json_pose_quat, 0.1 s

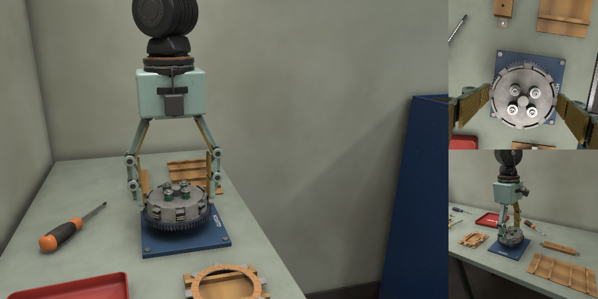R 799 -15 86, 0 0 -100, -77 -64 0, 127. Base. Camera 429 524 395, 42 -85 -32, -90 -44 0
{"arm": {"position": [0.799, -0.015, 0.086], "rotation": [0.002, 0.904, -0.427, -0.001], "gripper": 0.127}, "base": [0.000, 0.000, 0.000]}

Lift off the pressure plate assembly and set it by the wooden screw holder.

{"arm": {"position": [0.799, -0.015, 0.088], "rotation": [-0.002, 0.904, -0.427, 0.002], "gripper": 0.117}}
